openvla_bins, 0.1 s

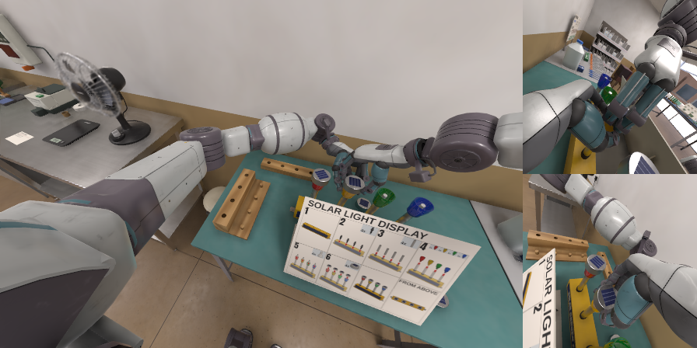R 295 24 545, 0 67 75, -51 -64 57, 48, tips 21 23 153, 34 93 155, 9 90 154. L 294 46 583, -21 95 -25, -97 -18 15, 21, tips 22 -30 153, 23 -86 155, 9 -56 79. Base. Camera 692, 0 -66 -75

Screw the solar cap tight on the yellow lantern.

128 128 128 128 138 139 71 128 128 128 128 127 128 128 127 128 128 128 128 128 128 128 12 128 128 128 128 128 128 128 128 128 128 128 128
